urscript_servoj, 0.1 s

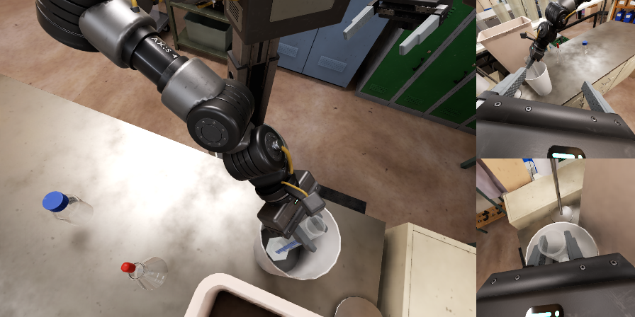R joints -62 134 48 99 -20 -3 -66, 656 -282 291, 67 38 -64, 49 -87 0, 34. L joints 90 23 -52 130 -64 -14 -80, 395 -55 462, 28 -88 -38, -91 -13 -38, 110. Torso joints 860. Camera 662 -471 753, -40 23 -89, 39 92 6
servoj([-1.0831, 2.3306, 0.8304, 1.7216, -0.3556, -0.0507, -1.1436]) # right
rq_move(176) # right
servoj([1.5634, 0.3928, -0.9035, 2.2726, -1.1181, -0.2519, -1.3881]) # left
rq_move(0) # left
set_torso([0.860])

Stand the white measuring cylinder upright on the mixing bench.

servoj([-1.0530, 2.3302, 0.8333, 1.7212, -0.3753, -0.0261, -1.1303]) # right
rq_move(255) # right
servoj([1.5646, 0.3927, -0.9023, 2.2734, -1.1174, -0.2517, -1.3854]) # left
